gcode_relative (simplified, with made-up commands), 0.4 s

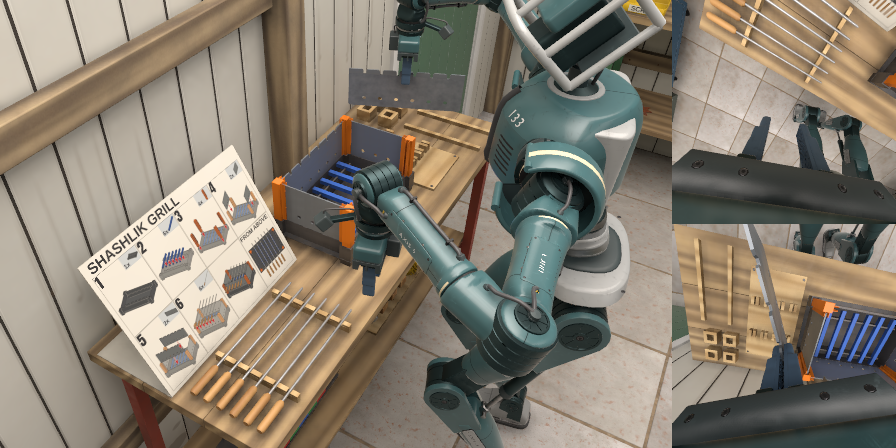R 384 -266 266, 0 -1 -100, -16 99 -1, 3. L 313 362 222, 0 0 -100, 2 -100 0, 37. Base. Camera 161 1125 1041, 20 -72 -67, -96 -28 0

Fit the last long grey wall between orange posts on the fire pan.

T1 G91 G1 X-0.2 Y94.9 Z-5.3 A0.0 B0.1 C30.5 S0.0
